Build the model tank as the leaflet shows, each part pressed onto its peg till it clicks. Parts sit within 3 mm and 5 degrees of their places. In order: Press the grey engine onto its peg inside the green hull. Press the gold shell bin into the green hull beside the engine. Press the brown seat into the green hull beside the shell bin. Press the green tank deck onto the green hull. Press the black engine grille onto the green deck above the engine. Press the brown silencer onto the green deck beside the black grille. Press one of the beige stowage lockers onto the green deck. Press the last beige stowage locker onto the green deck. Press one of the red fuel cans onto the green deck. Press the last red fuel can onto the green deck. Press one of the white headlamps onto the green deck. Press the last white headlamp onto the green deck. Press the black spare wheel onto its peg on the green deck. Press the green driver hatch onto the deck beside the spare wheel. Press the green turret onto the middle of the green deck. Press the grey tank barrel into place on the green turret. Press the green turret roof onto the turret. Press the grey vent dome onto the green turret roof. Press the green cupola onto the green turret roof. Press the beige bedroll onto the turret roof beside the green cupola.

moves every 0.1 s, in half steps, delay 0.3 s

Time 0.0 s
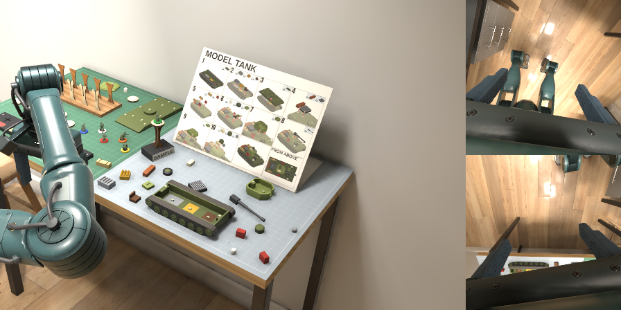C533 R422658449500600500405500530110e450625383 L348643485500600501596500470110e277603502

hold
B503500497
B510501489
B520502477
B530502466
B540502456
B548502447
B554502440
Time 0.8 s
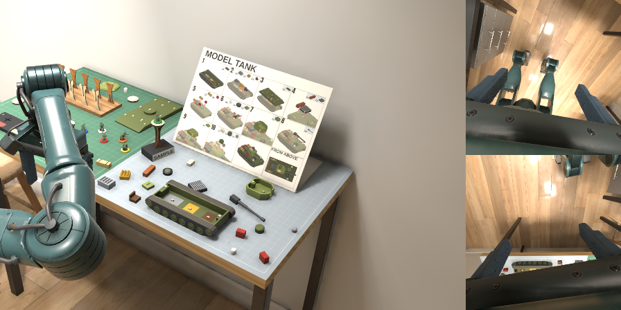C533 R427658450500600500407500536110e450625382 L355643491501600501593500464110e285603512

B559502434
B562502430
B565502427
B566502425
B564502427
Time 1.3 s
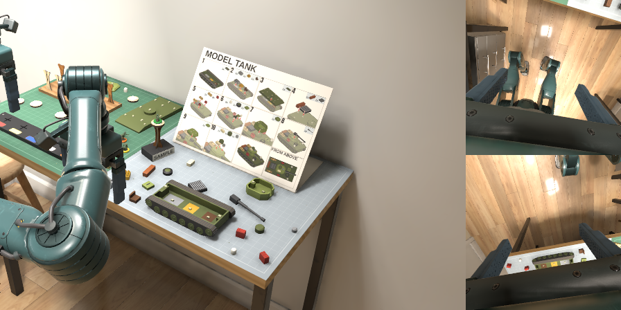C533 R445658452500600500418500557110e451625380 L385643508501600501582500443110e322603545

B562502430
B558502435
B553502440
B547502447
B539502456
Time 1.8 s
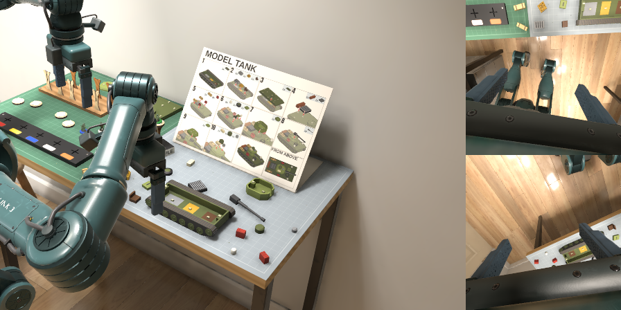C533 R465658448499600500437500577110e452625377 L423643519501600500563500423110e373603572

B530502466
B520501477
B510501488
hold
hold
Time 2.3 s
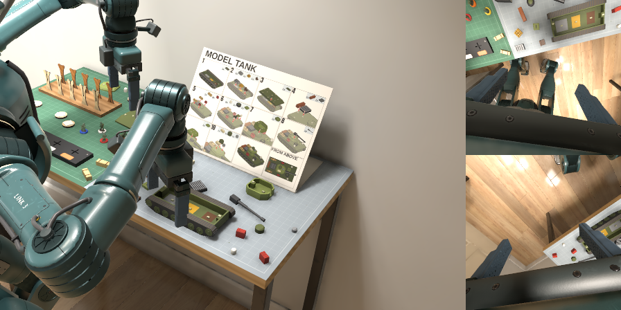C533 R476658443499600500450500586110e451625375 L446643519501600500551500414110e404603580

hold
hold
hold
hold
R492508516500506500460 L493510515500494500500
